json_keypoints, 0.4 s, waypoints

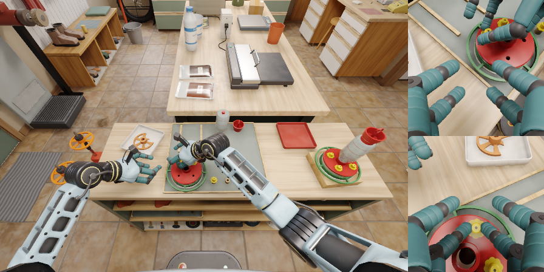R 479 107 93, 28 63 -73, 91 -40 0, 36, tips 19 -26 131, 19 26 131, -19 13 132, -19 -12 132. L 424 189 113, 47 -53 -71, -74 -68 2, 36, tips 19 26 131, 19 -26 131, -19 -21 131, -19 21 131. Base. Head 0 53. Camera 127 1 685, 60 0 -80, 0 -100 0
{"right": {"points": [446.1, 31.4, 179.7, 453.8, 118.1, 92.5, 504.8, 95.6, 92.5], "thumb": [18.6, -25.9, 131.2], "index": [18.6, 26.0, 130.9], "middle": [-18.6, 12.7, 132.5], "ring": [-18.6, -12.4, 132.4]}, "left": {"points": [367.9, 251.9, 197.6, 403.7, 169.8, 112.9, 444.8, 207.6, 112.1], "thumb": [18.6, 25.7, 131.3], "index": [18.6, -26.3, 131.2], "middle": [-18.6, -21.3, 131.5], "ring": [-18.6, 21.0, 131.0]}, "base": [0.0, 0.0, 0.000], "head": [-0.001, 0.920]}

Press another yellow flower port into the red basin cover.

{"right": {"points": [445.1, 31.7, 161.2, 453.8, 118.0, 73.6, 504.6, 95.0, 73.9], "thumb": [18.6, -25.7, 131.4], "index": [18.6, 26.3, 131.0], "middle": [-18.6, -0.8, 127.4], "ring": [-18.6, 1.0, 127.3]}, "left": {"points": [367.8, 252.4, 197.5, 403.6, 170.3, 112.8, 444.8, 208.2, 112.0], "index": [18.6, -26.1, 131.2], "middle": [-18.6, -21.2, 131.4], "ring": [-18.6, 21.9, 131.5]}, "base": [-0.1, -0.1, 0.000]}
